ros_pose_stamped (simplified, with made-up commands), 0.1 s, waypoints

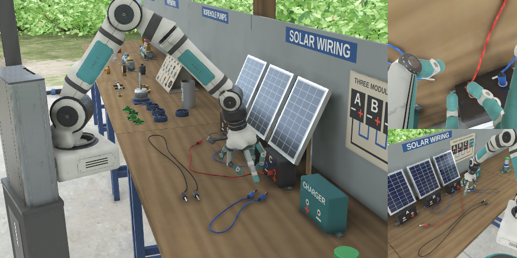R 541 -279 82, 24 -3 -97, 97 -9 24, 46, tips 0 -31 147, 113 -36 129, 18 25 147, -18 25 146, -112 -36 130. Base. Camera -402 -1512 719, 49 82 -31, 85 -52 -3
pose: {position: {x: 0.5410, y: -0.2787, z: 0.0824}, orientation: {x: 0.734, y: 0.668, z: 0.080, w: 0.092}}
gripper: {position: 0.0458}
thumb: {thumb_x: 0.0000, thumb_y: -0.0310, thumb_z: 0.1467}
index: {index_x: 0.1127, index_y: -0.0365, index_z: 0.1290}
middle: {middle_x: 0.0178, middle_y: 0.0249, middle_z: 0.1466}
ring: {ring_x: -0.0184, ring_y: 0.0251, ring_z: 0.1464}
little: {little_x: -0.1120, little_y: -0.0363, little_z: 0.1301}
base: {forward: 0.0000, left: 0.0000, turn_left: 0.000}

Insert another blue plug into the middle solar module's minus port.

pose: {position: {x: 0.4928, y: -0.3332, z: 0.0966}, orientation: {x: 0.552, y: 0.834, z: -0.018, w: -0.011}}
gripper: {position: 0.0470}
thumb: {thumb_x: 0.0000, thumb_y: -0.0321, thumb_z: 0.1466}
index: {index_x: 0.1129, index_y: -0.0365, index_z: 0.1289}
middle: {middle_x: 0.0189, middle_y: 0.0254, middle_z: 0.1465}
ring: {ring_x: -0.0186, ring_y: 0.0255, ring_z: 0.1464}
little: {little_x: -0.1126, little_y: -0.0372, little_z: 0.1294}
base: {forward: 0.0003, left: 0.0002, turn_left: 0.000}
